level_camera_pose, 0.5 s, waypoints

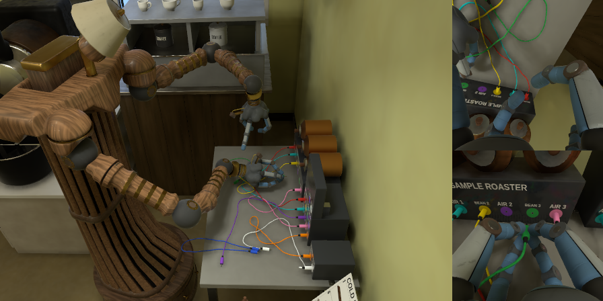R 203 1256 1295, 95 32 6, -19 68 -71, 8, tips 0 -19 178, 13 1 178, 0 9 179, -12 1 178. L 98 1105 1473, 6 99 11, -89 0 46, 23, tips 0 21 163, 145 0 158, 0 -21 163, -146 0 157. Base. Camera 1328, -3 64 77, 100 5 0
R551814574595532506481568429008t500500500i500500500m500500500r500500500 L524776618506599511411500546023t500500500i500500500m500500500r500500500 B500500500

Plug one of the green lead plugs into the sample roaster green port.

R554817573593536495471566430000t500510495i484499491m500484490r516499491 L509790637500600502401500510023i502500498m500500499r500500501
